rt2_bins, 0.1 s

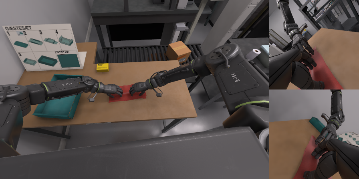R 447 -56 820, 1 27 -96, 3 96 27, 40, tips 13 13 104, 17 66 105, 4 66 105, -11 66 102, -23 68 92. L 453 69 821, -1 -28 -96, 3 96 -28, 40, tips 13 -14 105, 17 -66 105, 3 -66 105, -11 -66 102, -23 -68 92. Base. Head -7 60. Camera 119 -7 1471, 49 -6 -87, -12 -99 0

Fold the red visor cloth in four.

0 128 127 127 128 128 128 104 128 128 128 128 128 128 128 128 128 128 128 128 128 128 128 128 128 128 128 128 128 119 128 128 128 128 128 128 128 128 128 128 128 128 128 128 128 128 128 128 128 128
